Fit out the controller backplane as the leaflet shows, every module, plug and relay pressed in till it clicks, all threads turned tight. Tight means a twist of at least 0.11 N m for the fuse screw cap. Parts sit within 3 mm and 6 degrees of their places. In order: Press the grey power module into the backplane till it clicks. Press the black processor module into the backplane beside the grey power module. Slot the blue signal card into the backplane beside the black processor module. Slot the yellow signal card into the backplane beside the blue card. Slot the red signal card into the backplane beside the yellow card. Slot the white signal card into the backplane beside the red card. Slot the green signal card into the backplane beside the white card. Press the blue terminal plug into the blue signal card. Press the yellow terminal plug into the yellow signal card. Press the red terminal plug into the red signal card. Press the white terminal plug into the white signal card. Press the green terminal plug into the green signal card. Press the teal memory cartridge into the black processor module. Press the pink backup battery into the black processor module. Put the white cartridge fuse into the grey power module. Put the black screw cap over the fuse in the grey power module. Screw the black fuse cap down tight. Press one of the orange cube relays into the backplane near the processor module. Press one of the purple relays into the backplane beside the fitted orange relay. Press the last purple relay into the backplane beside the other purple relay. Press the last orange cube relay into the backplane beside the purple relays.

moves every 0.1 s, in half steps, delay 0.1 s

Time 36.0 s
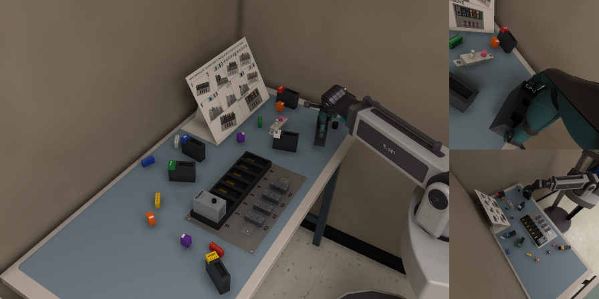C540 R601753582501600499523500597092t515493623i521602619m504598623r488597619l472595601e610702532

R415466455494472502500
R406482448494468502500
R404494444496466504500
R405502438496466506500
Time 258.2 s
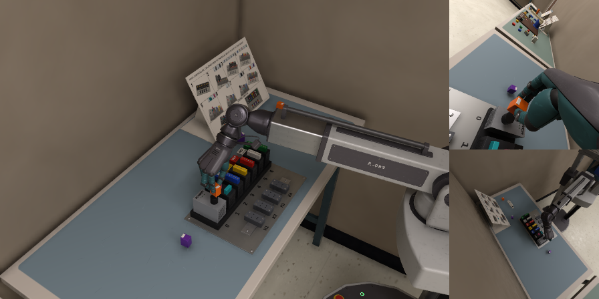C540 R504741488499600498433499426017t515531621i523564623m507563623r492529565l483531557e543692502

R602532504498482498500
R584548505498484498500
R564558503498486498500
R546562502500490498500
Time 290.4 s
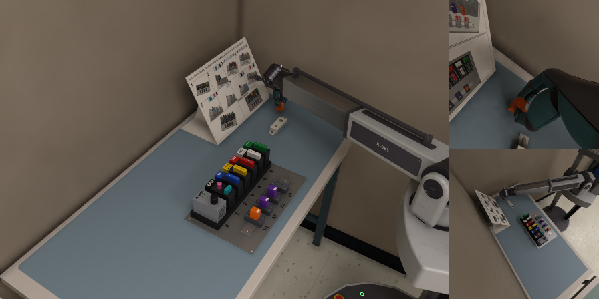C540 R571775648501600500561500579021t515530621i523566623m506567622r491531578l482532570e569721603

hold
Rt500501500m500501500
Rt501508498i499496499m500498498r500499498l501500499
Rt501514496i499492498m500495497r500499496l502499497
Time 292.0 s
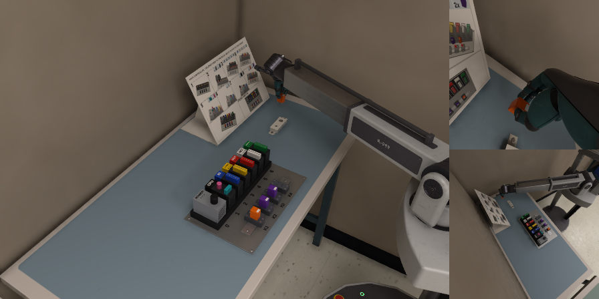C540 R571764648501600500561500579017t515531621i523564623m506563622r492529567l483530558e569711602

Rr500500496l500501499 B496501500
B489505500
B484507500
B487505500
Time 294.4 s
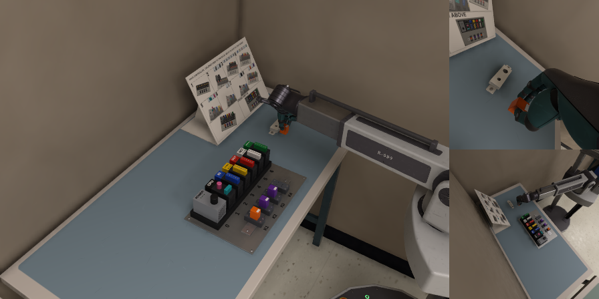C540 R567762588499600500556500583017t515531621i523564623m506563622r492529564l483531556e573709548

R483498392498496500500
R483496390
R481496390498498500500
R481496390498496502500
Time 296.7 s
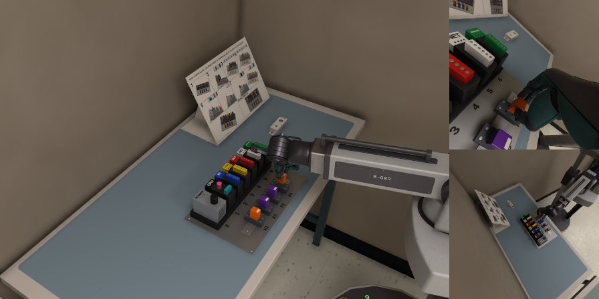C540 R558765526498600500551501586017t515531621i523564623m506564622r492529564l483531556e571711491

R496506500502498500500
R496510500
R496510502
R498510502
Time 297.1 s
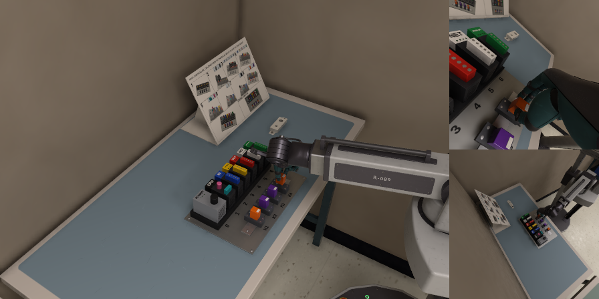C540 R558766526498600501551500586017t515531621i523564623m506564622r492529564l483531556e571712490

R498510502
R500510500
R500512500
R498512502
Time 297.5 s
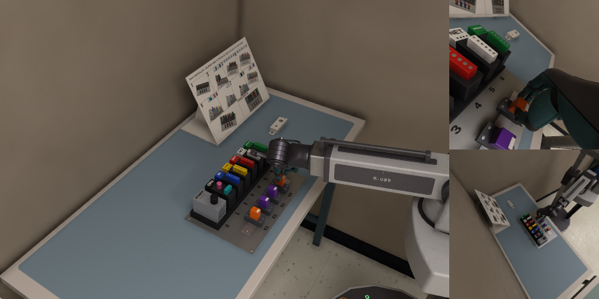C540 R558767526498600501551500586017t515532621i523564623m506563622r492529564l483531556e571713490

hold
hold
hold
R498508500500500500500t502519493i499490497m499489495l501500502
R498510500t503525490i499486496m499486494l501500501
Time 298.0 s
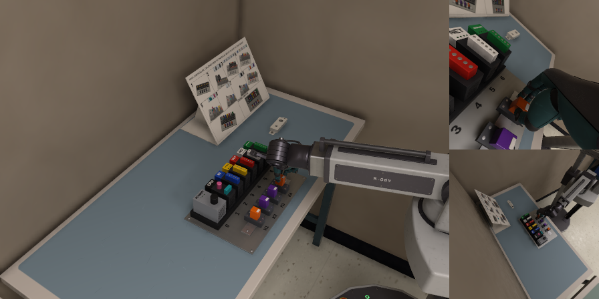C540 R558768526498600501551500586017t515532621i523564623m506563622r492529564l483531556e571714490

R498514502t503525489
R498516502500502500500t503526489
R498518500
R498518500
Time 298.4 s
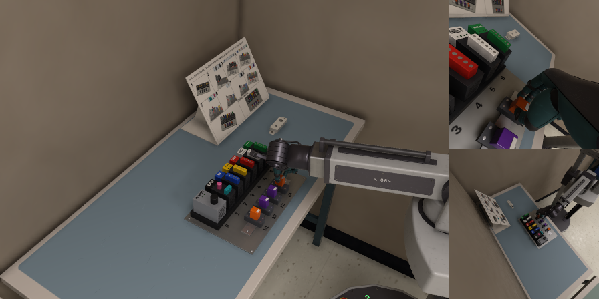C540 R558769526498600502551500586016t516532621i525564623m506563622r492529564l483531556e570715490

R498516502
Rt503526488i497486496
R498510502
R498506502t502520492i498489497m500490496
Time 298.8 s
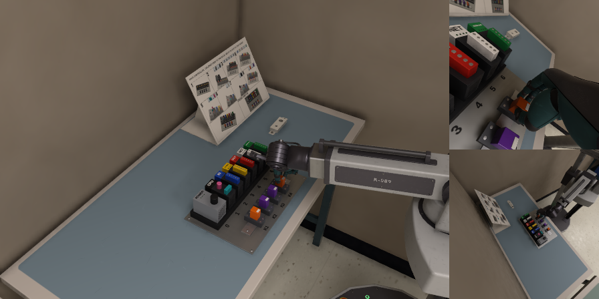C540 R558769526498600502551500586016t515532621i524563623m506563622r492529564l483531556e570715490

R498502502t501507498i500496499m500496499r500500499
R498500502t500499500i501500500m500501500r499500500l500500501
R498500502i501501500r499500500l499500500
Rr500500499l501500500
Rt501500500i500501500m500501500r501500500l501500500
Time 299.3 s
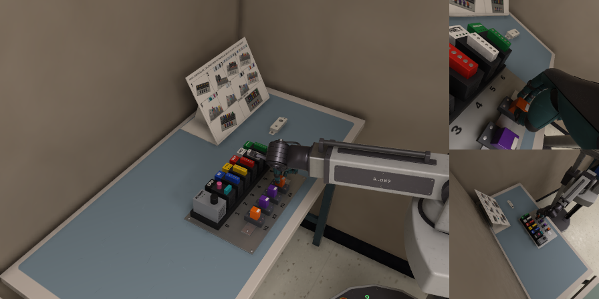C540 R558769526498600501551500586020t515530621i525565623m506565622r492529564l482531556e570715490

Rt500498500i500503500m500503500l501500500
Rt500492500i499508500m500508500r500500503l500500502
Rt500491500l500500508
Rt500494500r499502509l500500506
Rl500501509
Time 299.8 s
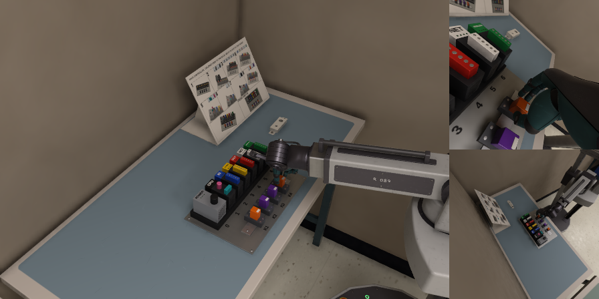C540 R558769526498600501551500586033t515524621i524572623m506571622r492529567l483531559e570715490

R500496500r499501504l500501505
R498486500r500501503l500501505
R494470496496502504500t500500501r500501503
R491452487491508507500m500501501r500501503
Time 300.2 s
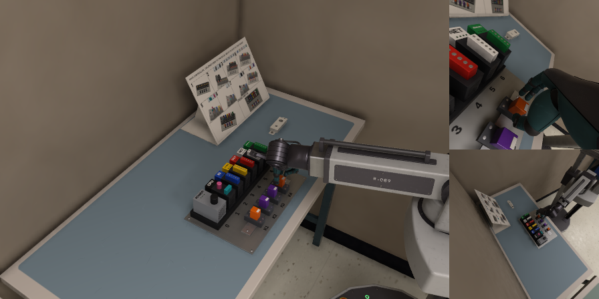C540 R558767526498600502552500586037t515521621i524574623m506573622r492530574l482531566e570714490

R488442479487514513500l500501502
R482436472483516517500l500501502
R478434468478518518500r500500501l500501502
R477434466474520520500
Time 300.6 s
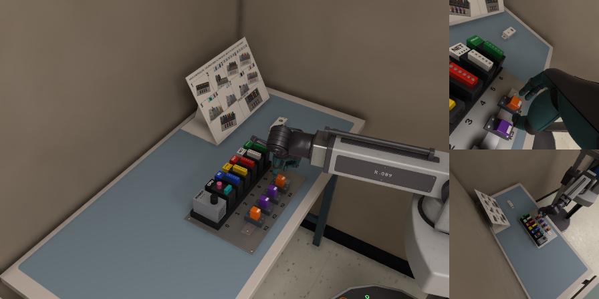C540 R555755521489599493558512580037t515521622i524574623m506574623r492531577l482532569e570701490

R476436468474520518500
R478440470477518516500l500500501
R480446472477516514500
R484456477481512513500
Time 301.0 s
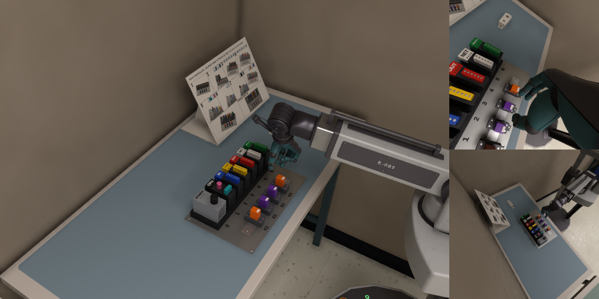C540 R550741513473594479566534567037t515521622i524574623m506574623r492531578l482533570e570687492

R487470483485510509500
R491480489490506505500
R494488496494502504500
hold
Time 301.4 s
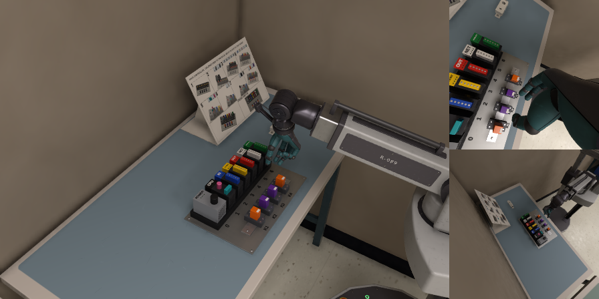C540 R547733508465589472569545557037t515521622i524574623m506574623r492531578l482533570e570680494

R498500502498500500500
hold
hold
hold
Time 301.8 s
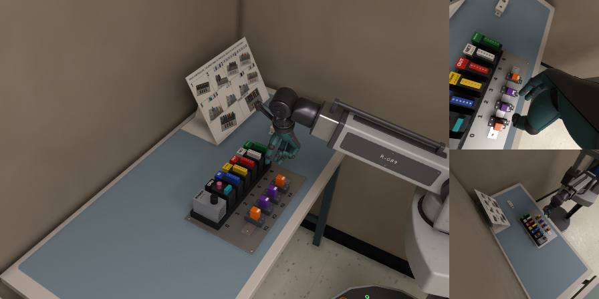C540 R546732508464589470568546556037t515521622i524574623m506574623r492531578l482533570e570679494

hold
hold
hold
hold
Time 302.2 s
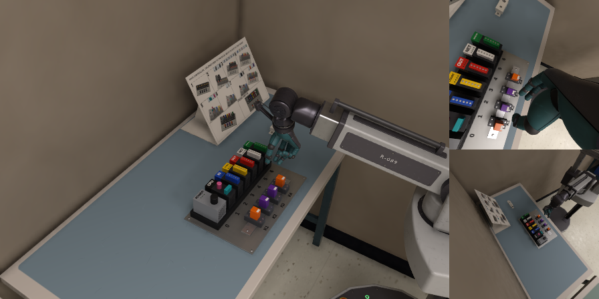C540 R546732508464589470568546556037t515521622i524574623m506574623r492531578l482533570e570679494

hold
hold
hold
hold
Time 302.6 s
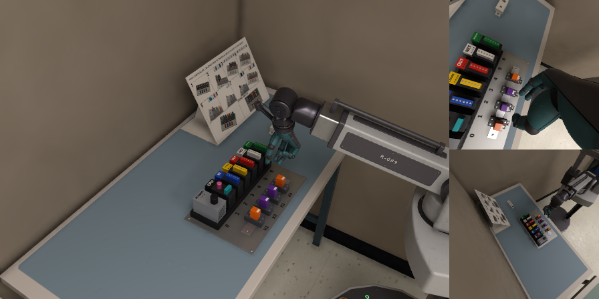C540 R546732508464589470568546556037t515521622i524574623m506574623r492531578l482533570e570679494

done
